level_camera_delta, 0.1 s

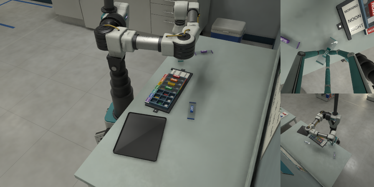R 187 840 1275, 0 100 0, -100 1 -9, 13, tips 0 -15 200, 9 8 198, -9 8 198. Base. Camera 1744, -5 68 74, 100 7 0

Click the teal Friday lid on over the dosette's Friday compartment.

R481471440500480501487t500505499i501496500m500497500 B500500500
